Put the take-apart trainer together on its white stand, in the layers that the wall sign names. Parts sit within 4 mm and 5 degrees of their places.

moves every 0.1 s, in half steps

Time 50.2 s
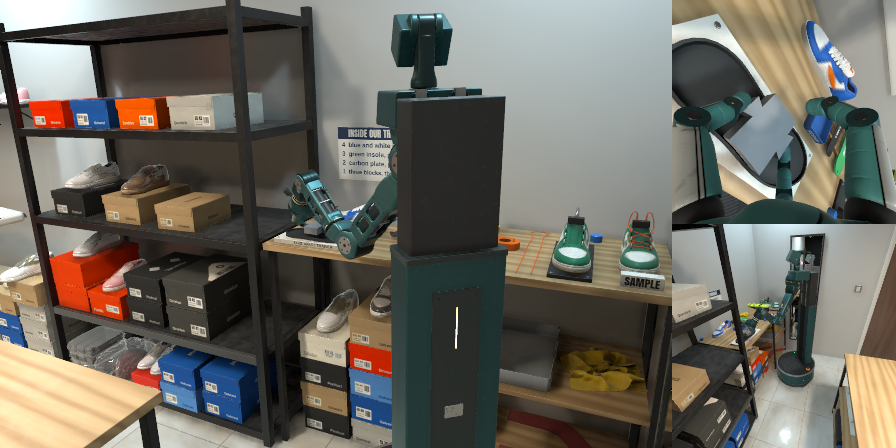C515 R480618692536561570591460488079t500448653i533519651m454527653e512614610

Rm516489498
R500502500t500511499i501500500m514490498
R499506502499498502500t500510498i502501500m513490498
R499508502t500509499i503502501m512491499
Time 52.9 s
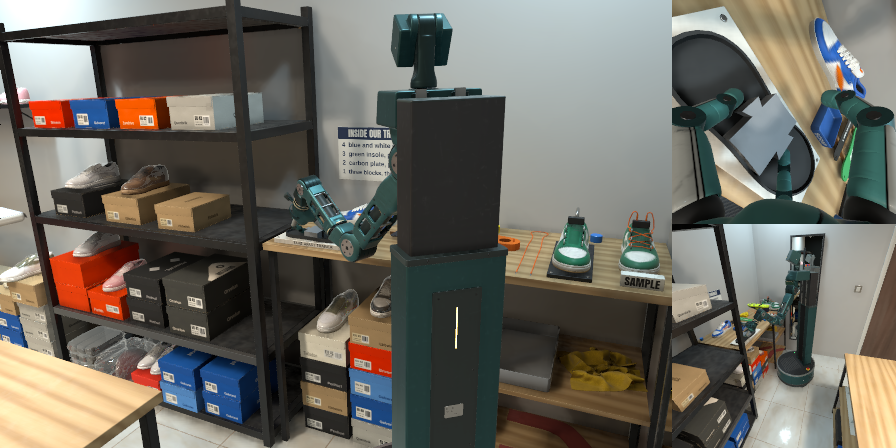C515 R480623693534562570592462490103t500439653i549528653m446531653e513616609

R500486500
R500478500
R500476500
R500482500
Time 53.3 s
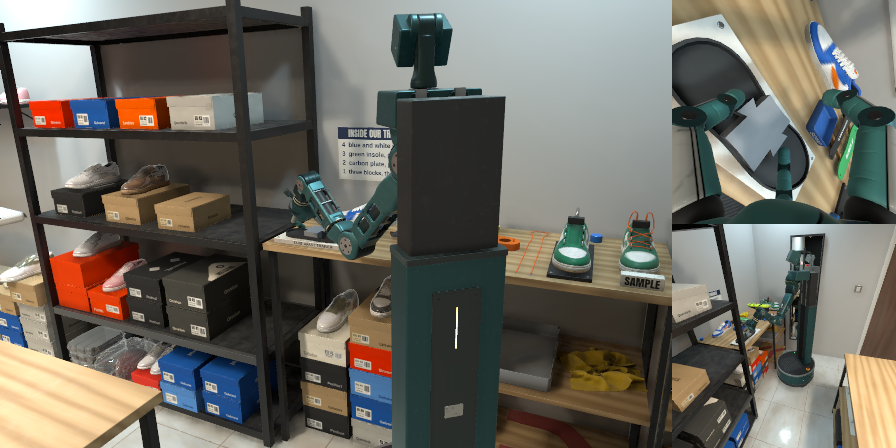C515 R480619693534562570592462490101t500441653i550529653m448530653e512614610

hold
hold
hold
R500494500
R500482500e499482502
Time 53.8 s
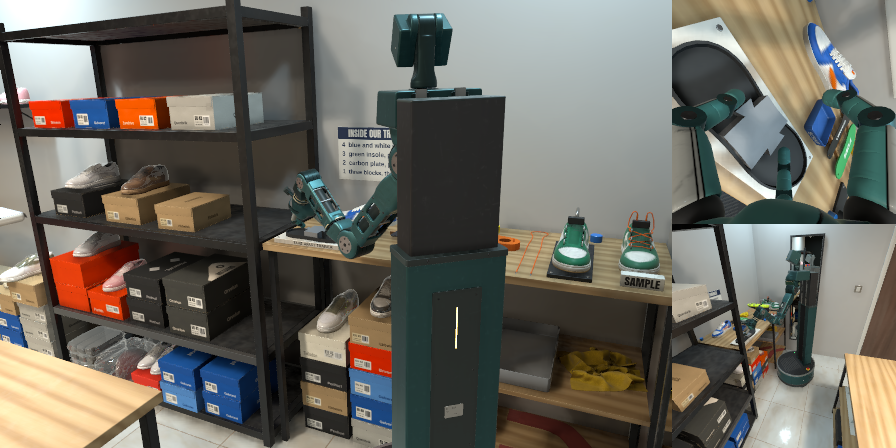C515 R480617693534562570592462490101t500441653i550529653m448530653e512614611

R500466500e500464500
R500454500e500454500
R501454498e500456500
R500462500e500460500
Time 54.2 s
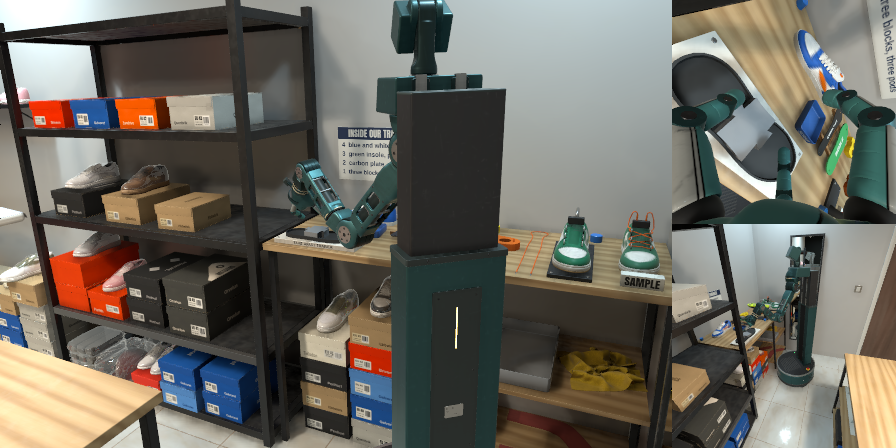C515 R480608693534562570592462490101t500441653i550529653m448530653e512605611

R500478500e501472498
hold
hold
hold
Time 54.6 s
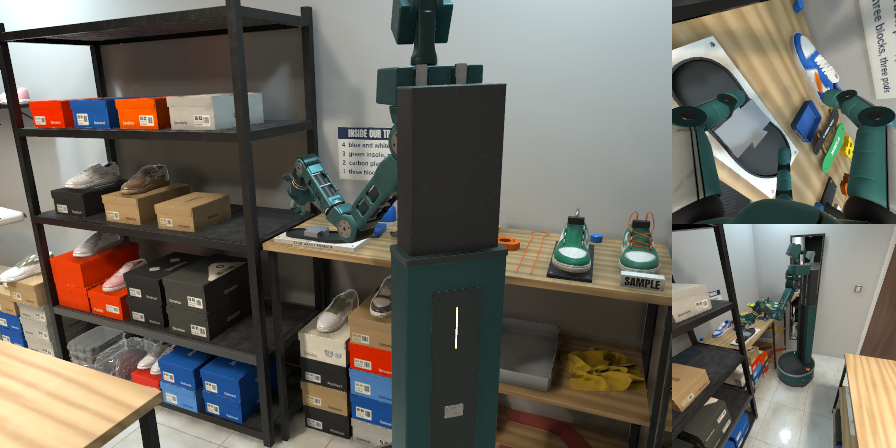C515 R480606693534562570592462490101t500441653i550529653m448530653e512602611

hold
R514496508500494494500t500498500i503502500m498501500
R530494516500488483500
R556492528501478470500i502501500
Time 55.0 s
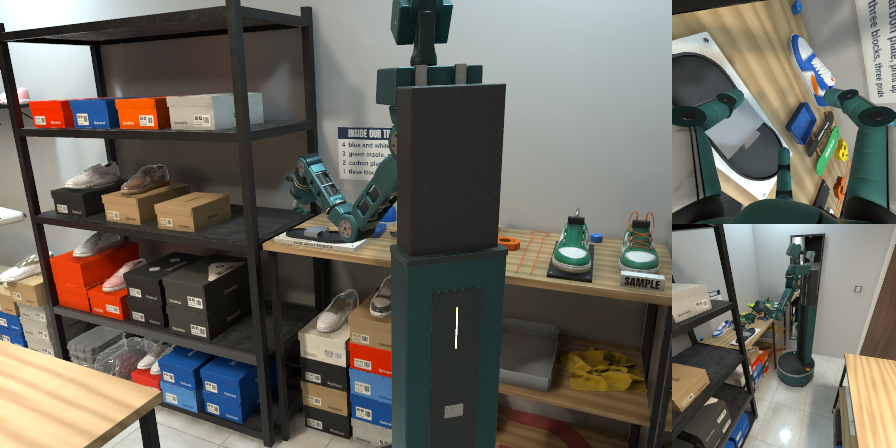C515 R483605694534560572590456494104t500440653i552530653m447530653e513602612

R577488538500470460500
R590486545500466455500
R595484547500464451500
R596484545500464451500
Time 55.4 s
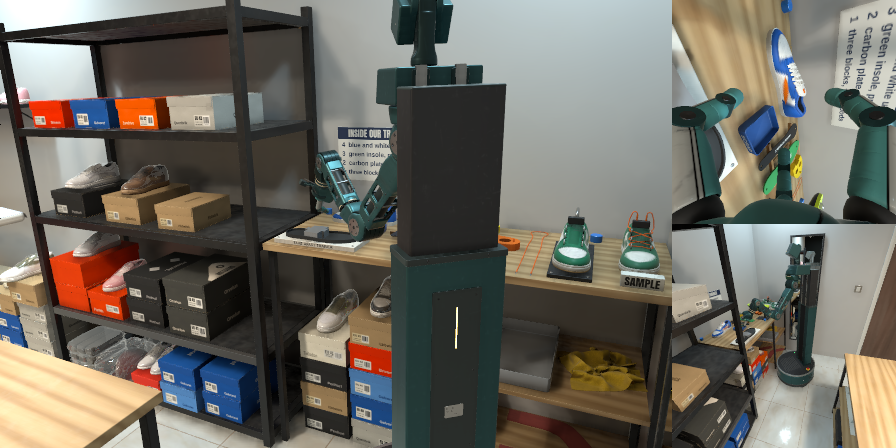C515 R502602704533549581569429514105t500439653i553530653m447531653e521603616

R596484545500464451500
R596484545497466452500
R597484543496466454500
R599484542496468455500
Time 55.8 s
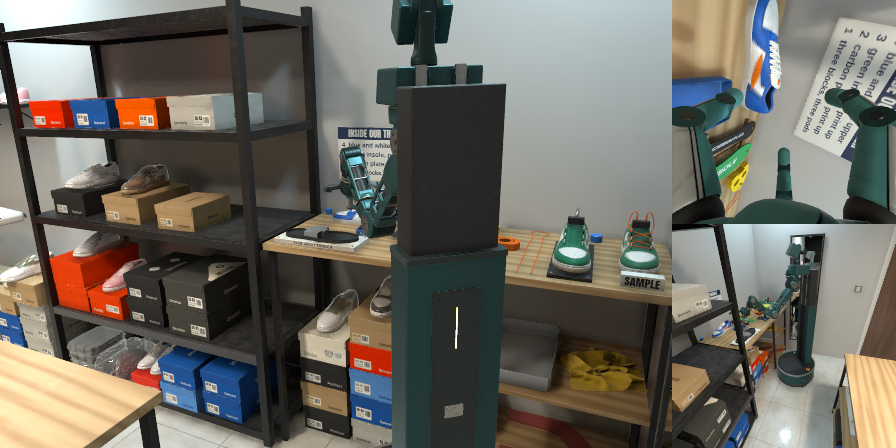C515 R520598713528540587539412528105t500439653i553530653m447531653e531602621

R600482540496470455500
R600480536494470455500
R599478533492470454500
R600476530488472453500
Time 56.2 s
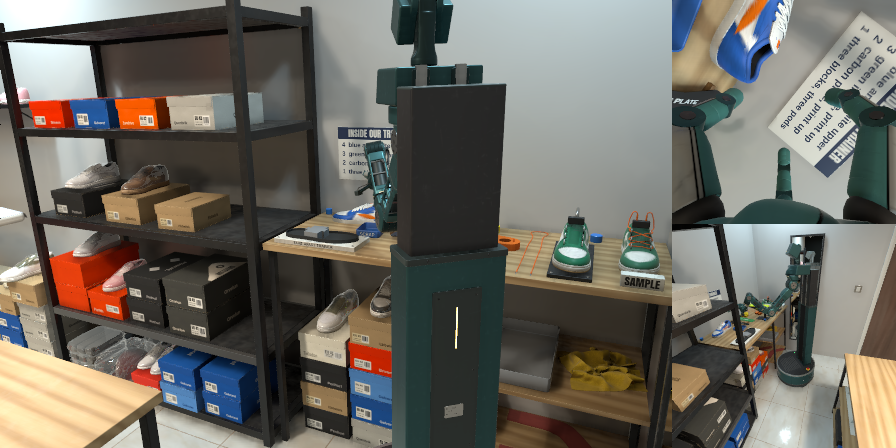C515 R545594722518537591495408538105t500439653i553530653m447531653e541600627

R601476528484472453500
R601474521480472452500
R600472513475472452500
R599472504468472454500
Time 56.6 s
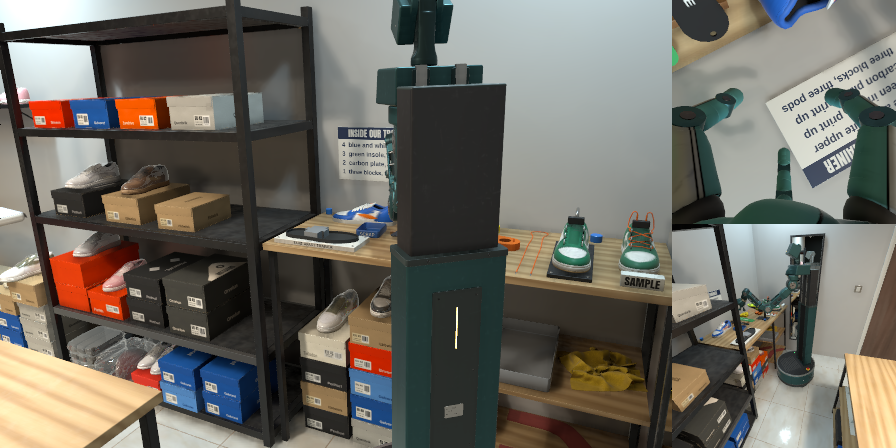C515 R567588726513545588455423546105t500439653i553530653m447531653e551593634

R600472495463474456500
R601474487462474460500
R600476478460474463500
R601478472461474468500
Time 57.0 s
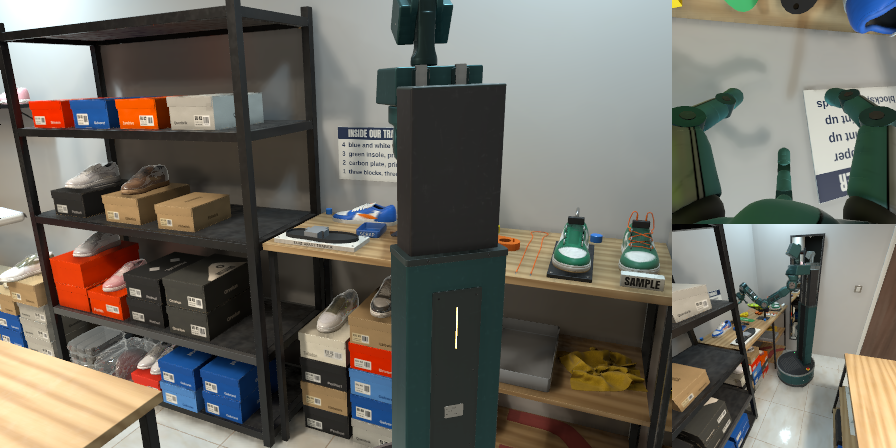C515 R590583723513565575426456551106t500439653i553530653m447531653e561582640

R598480467461474472500
R599484461464474478500
R597490458466474483500
R596500455469474486500
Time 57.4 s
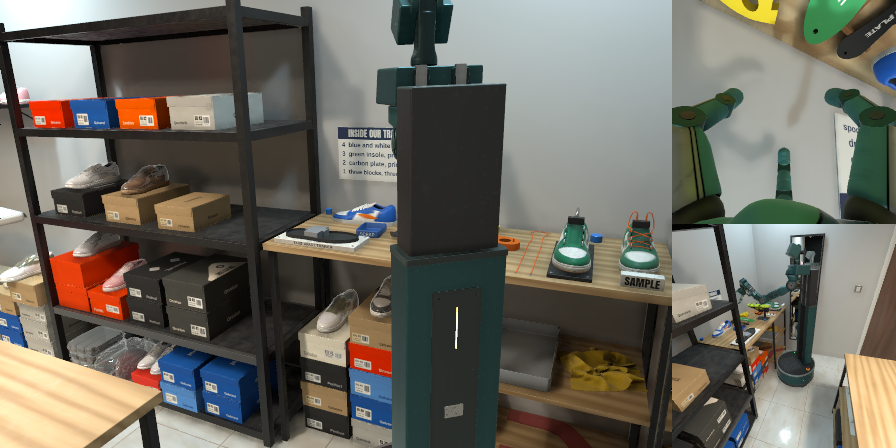C515 R611580715512581557411483543106t500439653i553530653m447531653e573574642

R594510450470474489500
R589520446469474492500
R582530443467474496500
R571542437464476499500
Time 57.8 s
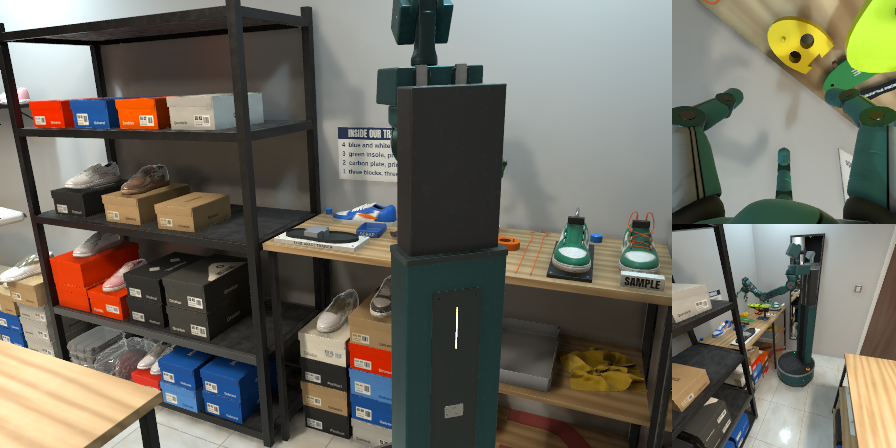C515 R631585702507592538404496527106t500439653i553530653m447531653e586571638

R560550433462478505500
R546558430460482510500
R532564427456484513500
R519566422453484516500
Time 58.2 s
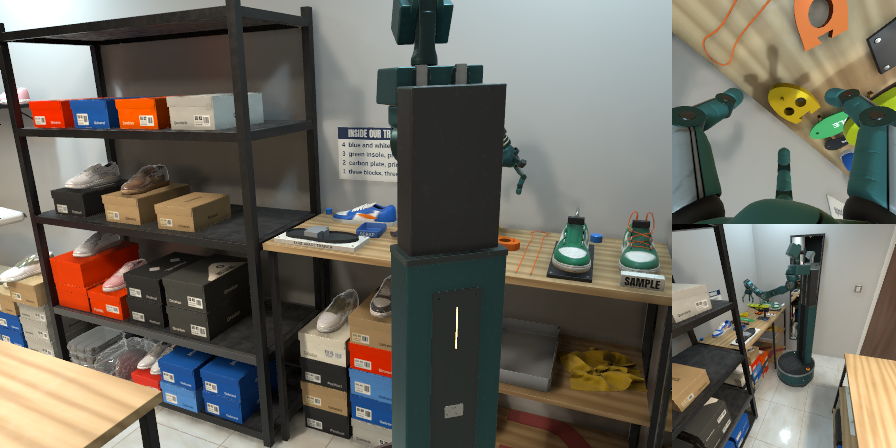C515 R641598686496600509401495513106t500439653i553530653m447531653e593570635

R508562417452486518500
R498560416451486522500
R492558415450488524500
R488552420453490523500
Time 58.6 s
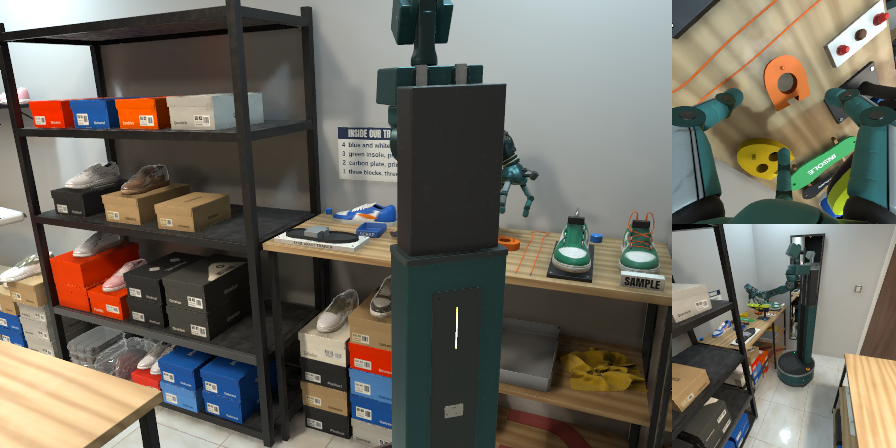C515 R641611666481594471402482507106t500439653i553530653m447531653e596569633

R484546430460490521500
R487536455473494515500
R491526477486498508500
R497512492495498502500
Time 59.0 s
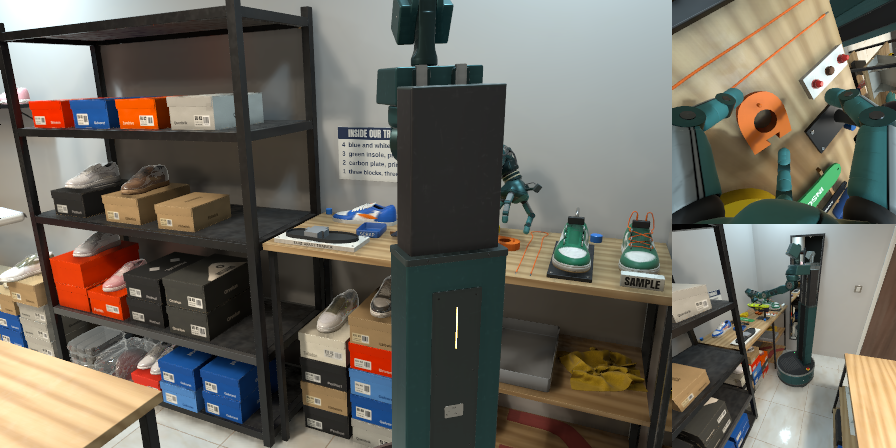C515 R638619655472582451404472507106t500439653i553530653m447531653e597568632

hold
hold
hold
R500500500
hold
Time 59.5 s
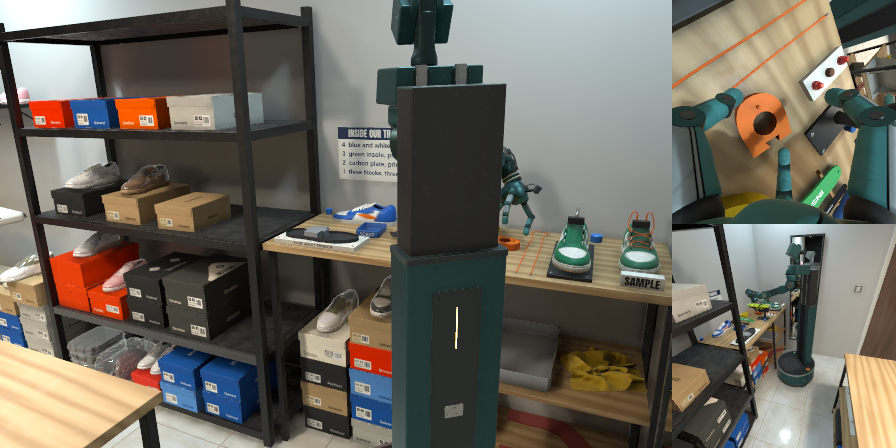C515 R638619655472582450404472506106t500439653i553530653m447531653e597569632

hold
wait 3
R500496500
R500486500e500486500
R500472500e500468500
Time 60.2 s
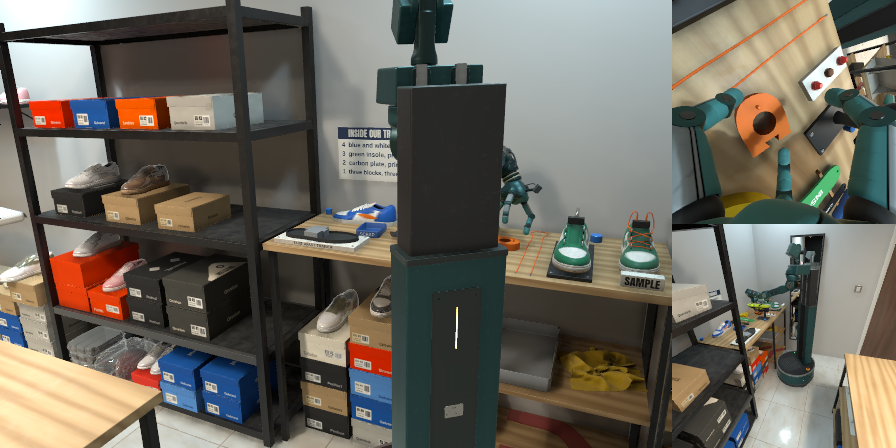C515 R638618655472582450404472506106t500439653i553530653m447531653e597568632

R500458500e500456500
R498448499e500454500
R498444499e500454500
R500448500e500454500
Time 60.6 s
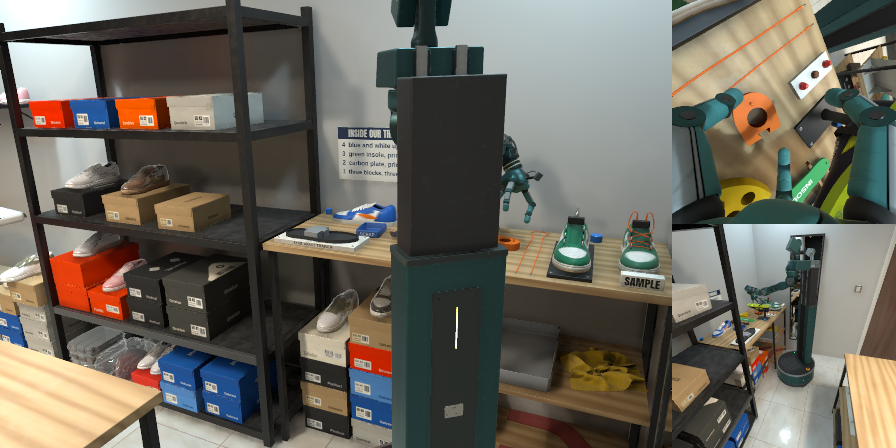C515 R638607655472582450404472506106t500439653i553530653m447531653e597558632

R500454500e502454501
R500456500e500454500
R500456500e500456500
R498462499e500458500
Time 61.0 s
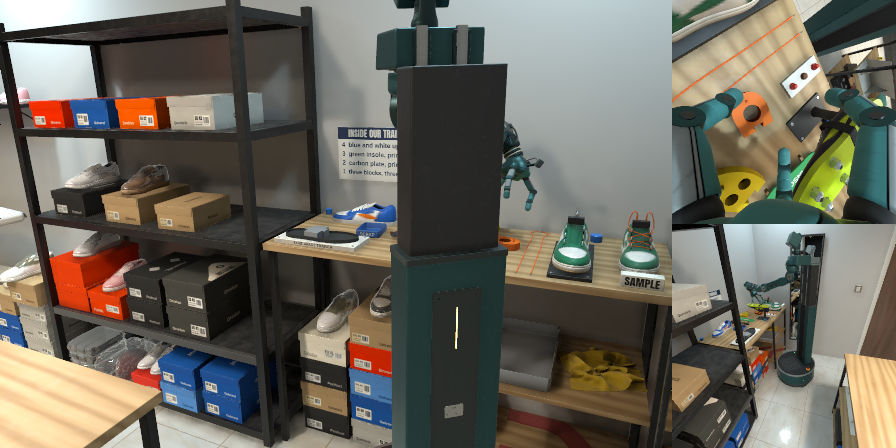C515 R638597655472582450404472506106t500439653i553530653m447531653e597548632

R498476499e500464500
Re502482501
R500500500
hold
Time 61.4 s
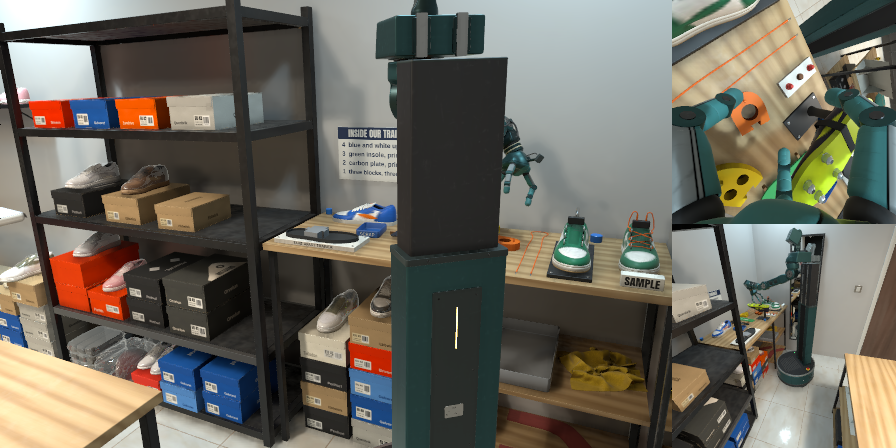C515 R638595655472582450404472507106t500439653i553530653m447531653e597544632

hold
hold
R502500501506504496500t500501500
R503504503512508490500i499500500m501499500
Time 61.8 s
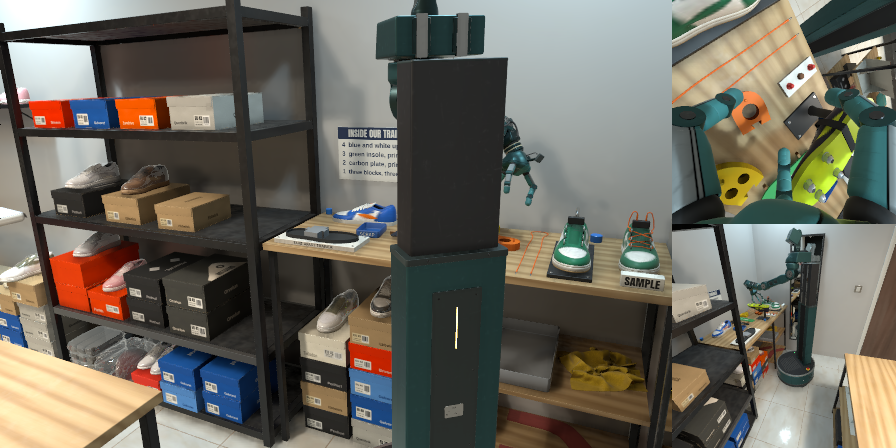C515 R638594655472582451404472507105t500439653i553530653m447531653e597545632

R504510506525512480500
R505512508535516470500
R503514508541518466500
R503514508546518464500
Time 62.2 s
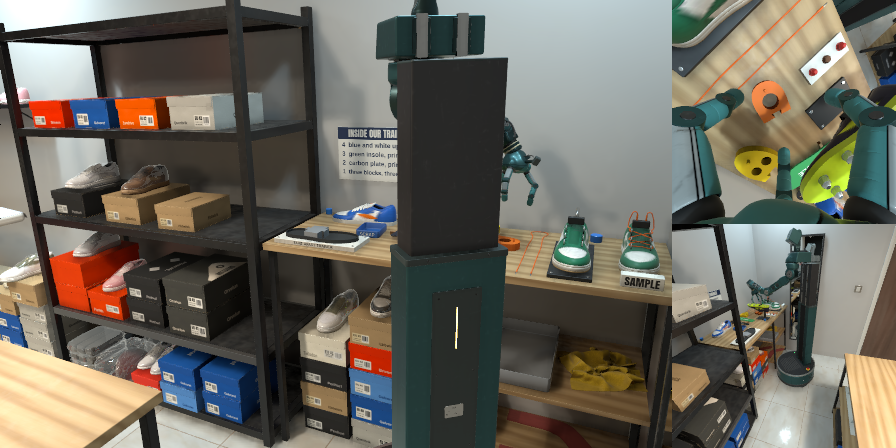C515 R640598657487596476401490514104t500440653i552530653m448530653e592561624

R504516506547518462500
R502514505547520462500
R500514504548520465500
R499516502548522465500
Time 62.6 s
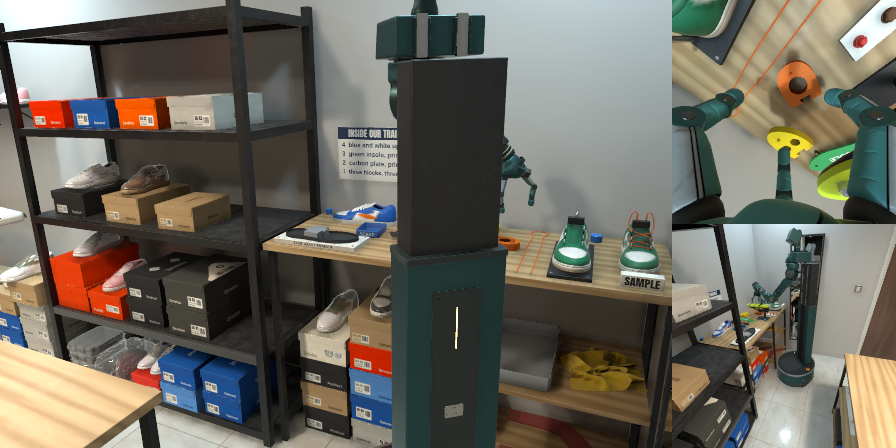C515 R641601660514598511405510528104t500440653i552530653m448530653e582578612

R497522501548526469500
R494528500546528475500
R494542500528536494500
R496554500506542517500
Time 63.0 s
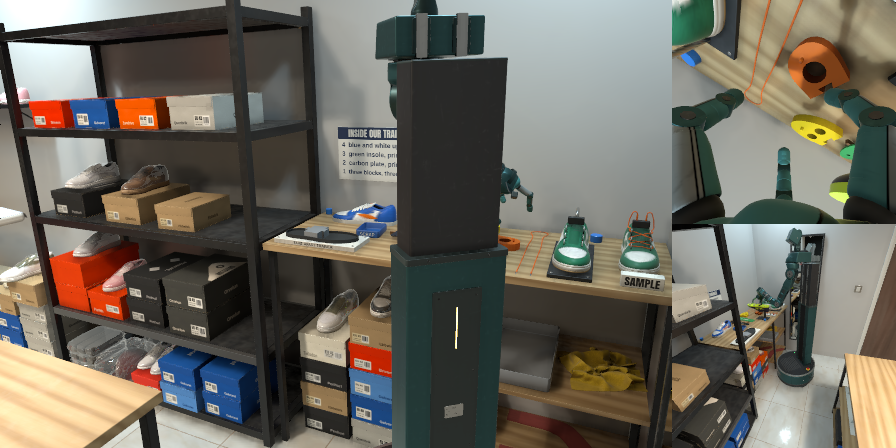C515 R641607660535587534416513552104t500440653i552530653m448530653e572588601

R499554502485540533500
R497548501471532542500
R496538499468522545500
R493532495469518542500
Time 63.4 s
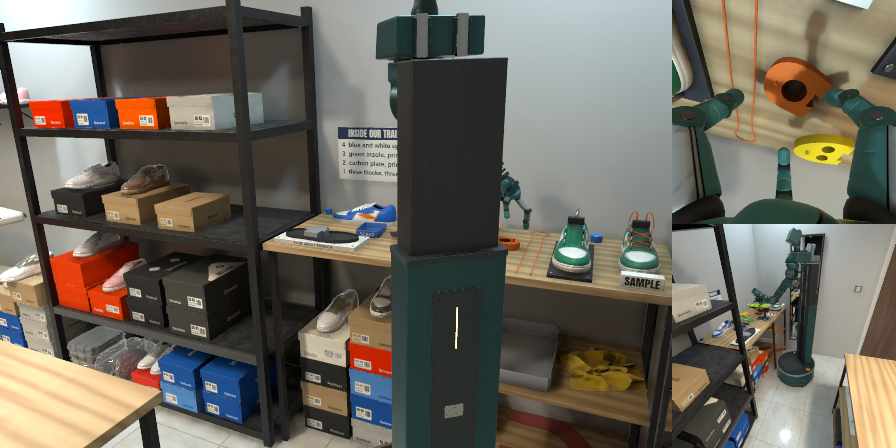C515 R640618660514598512429502571104t500440653i552530653m448530653e581578613

R494528493479512528500
R496526494488506515500
R497516497495502507500
hold
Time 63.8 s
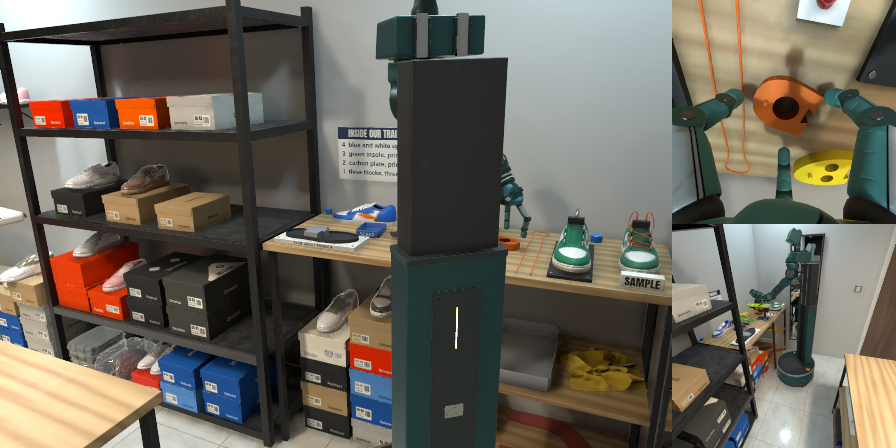C515 R638624658500600500434500575104t500440653i552530653m448530653e587570619

R500500500
hold
hold
R500508500500492500500
R500520500500484500500
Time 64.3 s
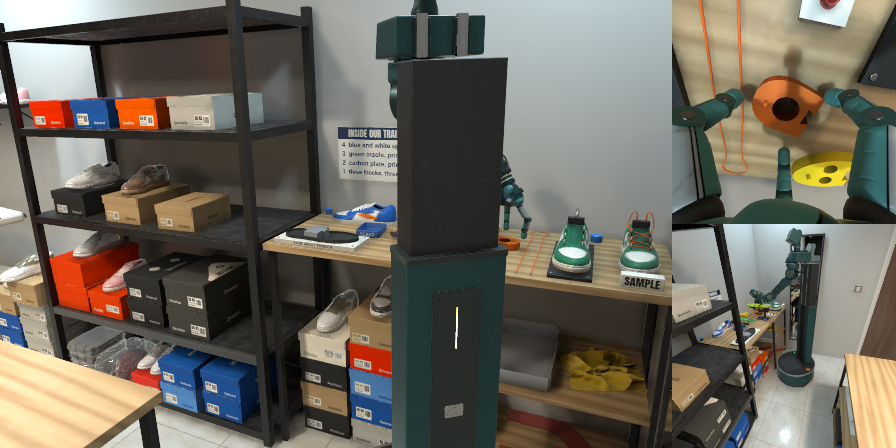C515 R638625658500600500431500572104t500440653i552530653m448530653e586571618

R497532501500484500500
R497538501500490500500
R498532499500494500500
R500520500
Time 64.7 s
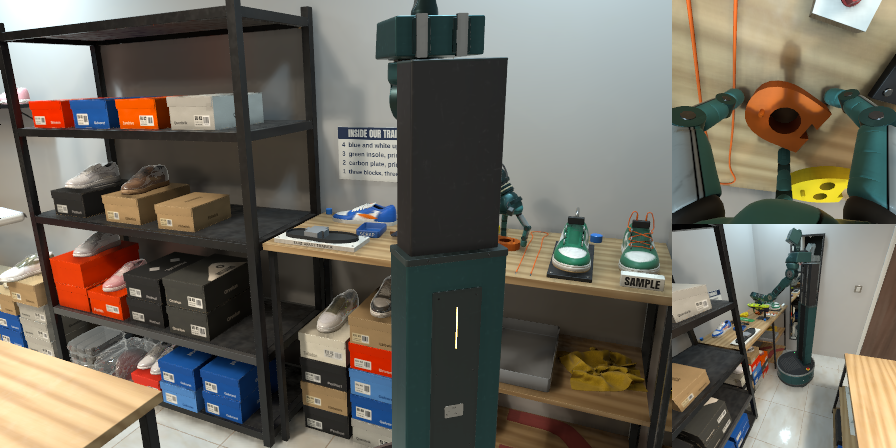C515 R638632658500600500426500567104t500440653i552530653m448530653e585572617

R500510500
hold
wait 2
Rt500504500i496498500m503498500
Rt500510500i491495500m508495500
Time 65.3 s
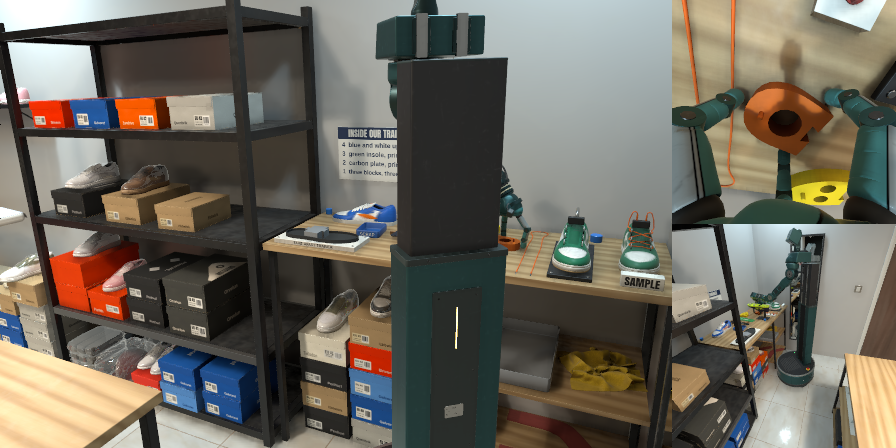C515 R638633658500600500426500567102t500441653i552530653m448530653e585573617

Rt500510500i490494500m509495500
Rt500508500i496498500m508495500
Rt500495500m501499500
Rt500499500i493496499m506496499
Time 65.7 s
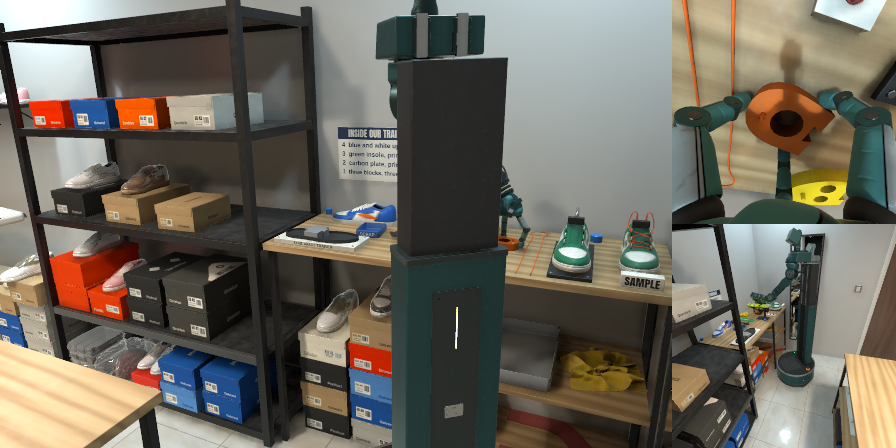C515 R638633658500600500426500567091t500446653i547527653m454527653e585573617

Rt500504499i487492498m511494498
Rt500507499i486492498m513492498
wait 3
Ri486492499
R500496500
R500492500
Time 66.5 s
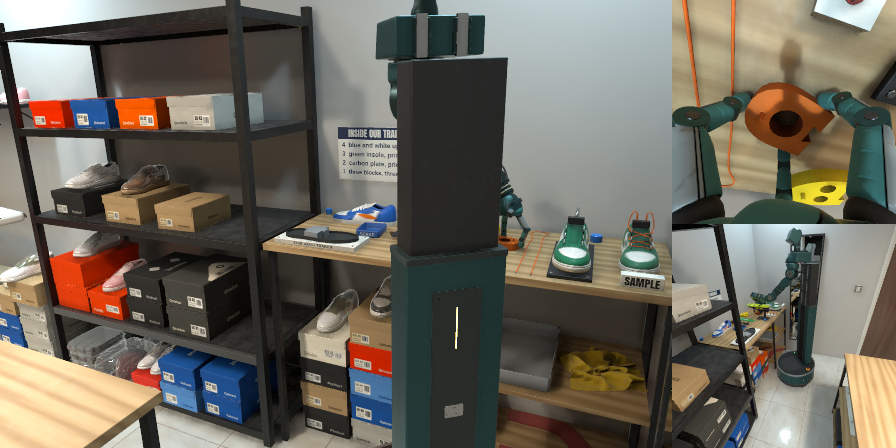C515 R638633658500600500426500567087t500448652i545526652m455526653e585573617

R501480503500502500500
R504460506503504499500i486493498
R510438519511512500500
R520426538524528499500i486493498
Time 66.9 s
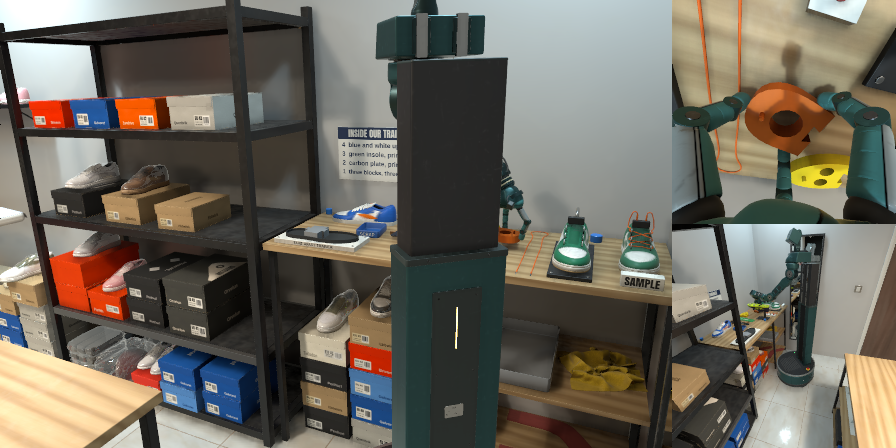C515 R639624660501600504429498570087t500448652i545526652m455526653e586571618

R528420556536540496500i486493498
R531422565540546496500i486493498
R527426570540548496500i486493498
R518432571541548494500i486493498
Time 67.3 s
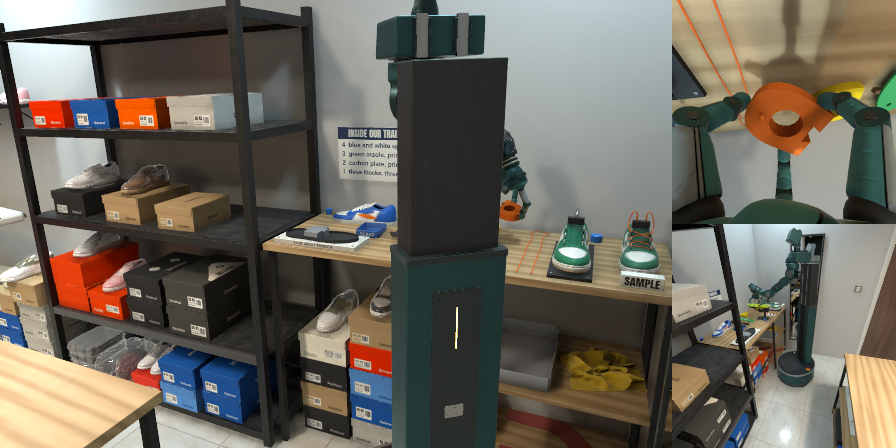C515 R646607675510595530455477586087t500448652i545526652m455526653e592563622

R504436574541546492500i486493498
R490438577542546490500i486493498m513493498
R472444579542546490500i486493498m513493498
R453452578542546490500i486493498m513493498
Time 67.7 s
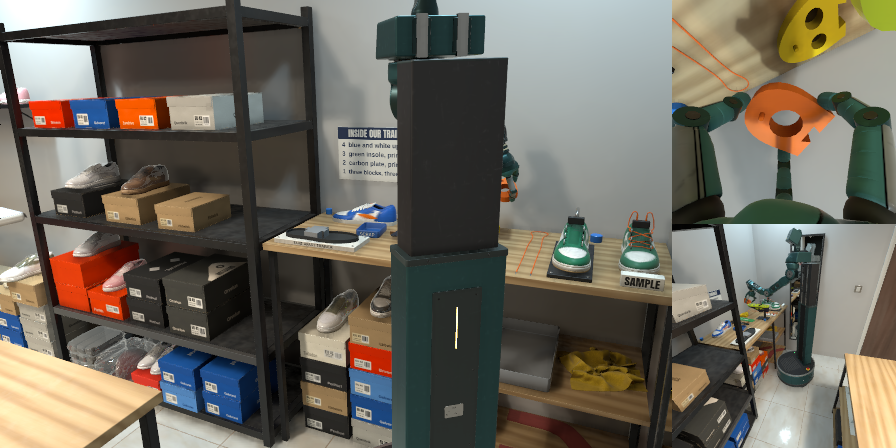C515 R644594692530580551483452586087t500448652i545526652m455526652e589561627

R435458574541544492500i486493498m513494498
R419464566540540496500i486493498m513494498
R410472557539538500500i486494498m513494499
R404480549535538503500i486494498m513494499
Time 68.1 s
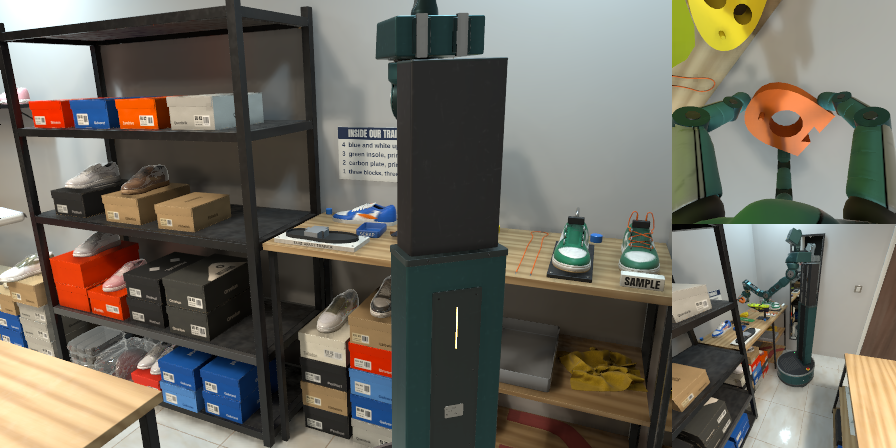C515 R628585707551562560506428569087t500448652i545526652m455526652e576565630

R399486541531536508500i486494498m513494499
R395494535527536513500i486494498m513494498
R393498528524536516500i486494498m513494498
R391502522521534519500i486494498m513494498
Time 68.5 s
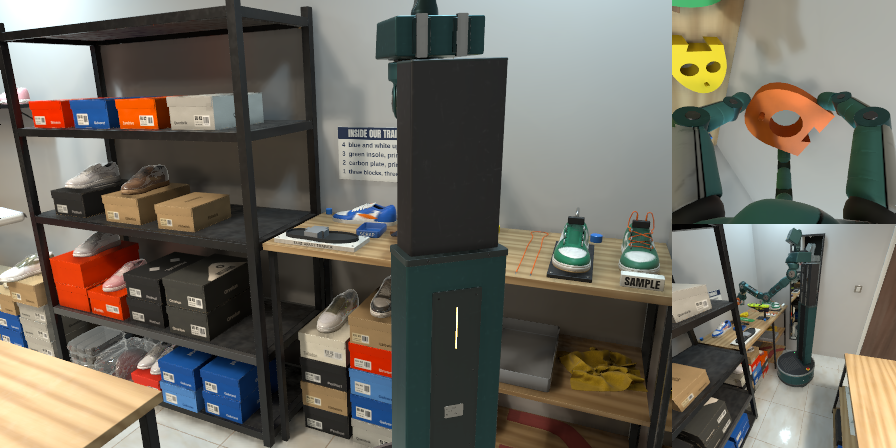C515 R606583715563554556528417548087t500448652i545526652m455526652e562567633

R391508516518534520500i486494498m513494499
R393512511515532523500i486494498m513494499
R393514504510530523500i486494498m513494499
R393514500508528524500i486494498m514494499
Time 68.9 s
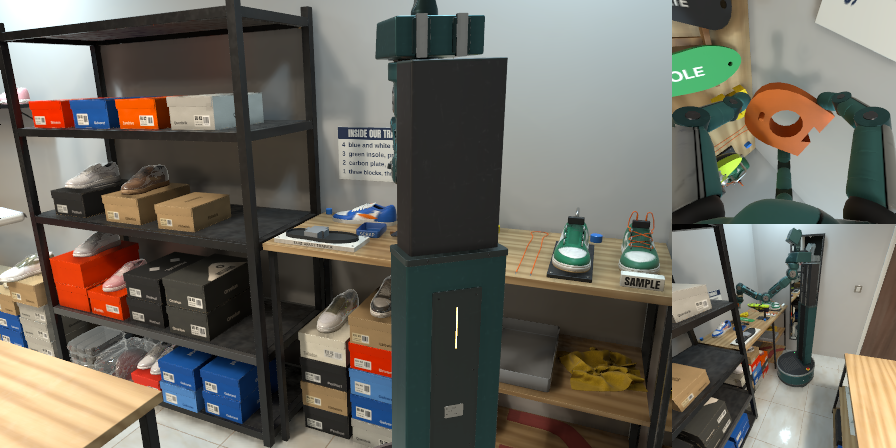C515 R582586718566559546551419529087t500448652i545526652m455526652e551565636

R392516497506528524500i486494498m514494499
R391516493503528525500i486494498m514494498
R393516489503526525500i486494498m514494498
R394516487503524525500i486494498m514494498
